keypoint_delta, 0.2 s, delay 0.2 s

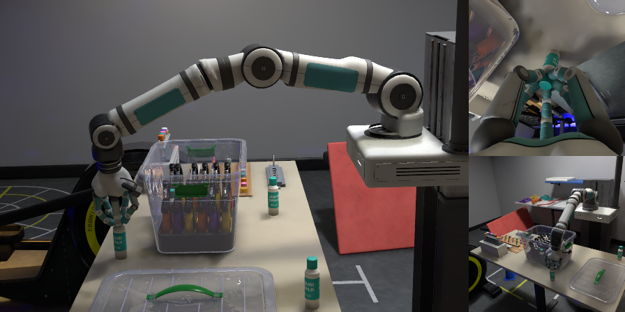R -320 606 1677, 1 97 24, -99 -1 11, 19, tips 0 -18 147, 17 -6 147, 10 14 148, -10 14 147, -18 -6 147. Base. Camera 718, -1 26 97, 100 3 0

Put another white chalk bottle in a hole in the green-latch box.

R501494500483500503516500499t500512493i484506491m491488490r508488491l517506491 B500500500
